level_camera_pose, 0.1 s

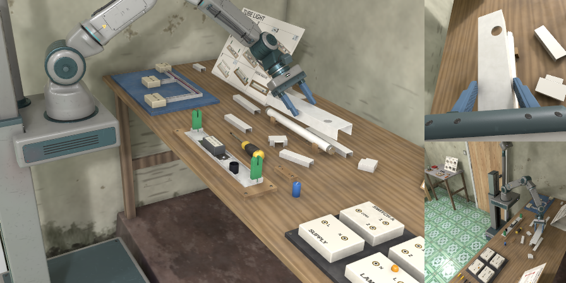R 285 576 1414, 55 73 -41, -80 32 -51, 61. Base. Camera 1528, 0 44 90, 100 -1 0
R571644604555573459420532449061 B500500500

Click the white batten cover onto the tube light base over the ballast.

R559642595553573457418530451052
